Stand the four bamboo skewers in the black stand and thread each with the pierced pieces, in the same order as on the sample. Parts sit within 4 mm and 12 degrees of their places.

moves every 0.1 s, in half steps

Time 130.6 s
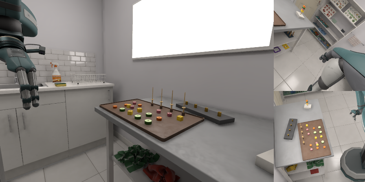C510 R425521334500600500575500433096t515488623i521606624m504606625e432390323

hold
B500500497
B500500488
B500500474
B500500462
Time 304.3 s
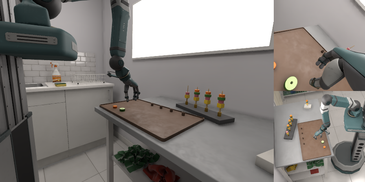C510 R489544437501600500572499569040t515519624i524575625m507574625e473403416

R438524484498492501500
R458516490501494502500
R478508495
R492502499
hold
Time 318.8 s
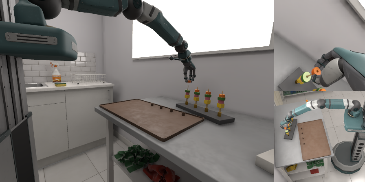C510 R586516466500600500587500550020t515529624i523565626m507564625e492430407

R498526501
R499522498
R500518500
R500520500
R500528500
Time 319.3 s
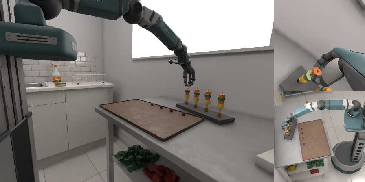C510 R586522466500600500587500550020t515529624i523565626m507564625e493434407

R500530500
R500530500t500504499
R500520500t500501500i500499500m500499500
Rt500499500i500501500m500501500
Rt500497500i500504500m500504500
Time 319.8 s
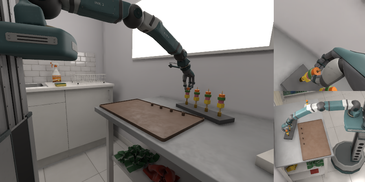C510 R586527466500600500587500550023t515528624i524565626m507565626e493439407

R500500500t500496500i500505500m500505500
hold
Ri500503500m500503500
hold
R502496499t500493500i500506500m500506500
R502482499t500485500i500514500m500514500
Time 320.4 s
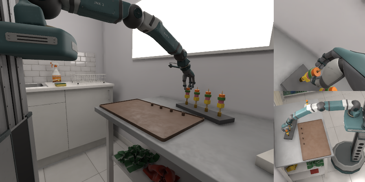C510 R586527466500600500587500550034t515523624i524572626m507572626e493440407

R499468498
R496462498
R491460495
R473460483
R452456470
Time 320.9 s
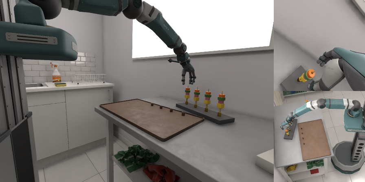C510 R584517464500600500587500550060t515510624i524584626m507584626e492426406

R430454456
R418458451
R418466451
R425478456
R442490464
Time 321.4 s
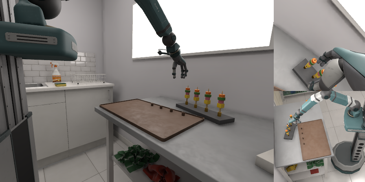C510 R564508452501600501587499550060t515510624i524584626m507584626e482398401

R463498476
R483502488
R495502497
hold
hold
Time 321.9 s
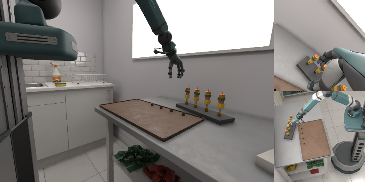C510 R558507449500600500587500550060t515510624i524584626m507584626e479394399

hold
hold
hold
hold
hold
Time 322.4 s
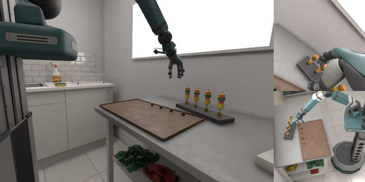C510 R558507449500600500587500550060t515510624i524584626m507584626e480395399

done
